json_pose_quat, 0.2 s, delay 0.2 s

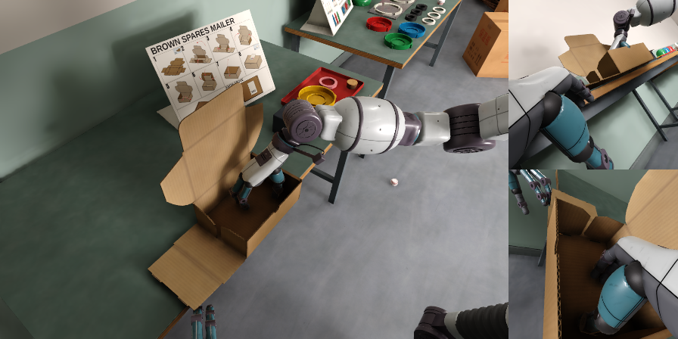R 627 14 802, 0 0 -100, 53 85 0, 68, tips 22 13 153, 30 102 154, 6 101 154. L 524 354 712, 54 -58 -61, -42 44 -79, 106, tips 21 5 154, 30 -121 155, 6 -121 154. Base. Camera 296 481 1540, 41 -54 -74, -80 -60 0
{"right": {"position": [0.627, 0.014, 0.802], "rotation": [0.001, -0.274, -0.962, -0.002], "gripper": 0.068, "thumb": [0.022, 0.013, 0.153], "index": [0.030, 0.102, 0.154], "middle": [0.006, 0.101, 0.154]}, "left": {"position": [0.524, 0.354, 0.712], "rotation": [0.159, -0.329, 0.835, -0.412], "gripper": 0.106, "thumb": [0.021, 0.005, 0.154], "index": [0.030, -0.121, 0.155], "middle": [0.006, -0.121, 0.154]}, "base": [0.000, 0.000, 0.000]}

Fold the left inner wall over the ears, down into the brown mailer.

{"right": {"position": [0.626, 0.013, 0.791], "rotation": [0.001, -0.273, -0.962, -0.005], "thumb": [0.022, 0.014, 0.153], "middle": [0.006, 0.103, 0.155]}, "left": {"position": [0.536, 0.348, 0.774], "rotation": [0.147, -0.313, 0.844, -0.409], "gripper": 0.082, "thumb": [0.021, -0.013, 0.156], "index": [0.030, -0.110, 0.156], "middle": [0.006, -0.114, 0.154]}}
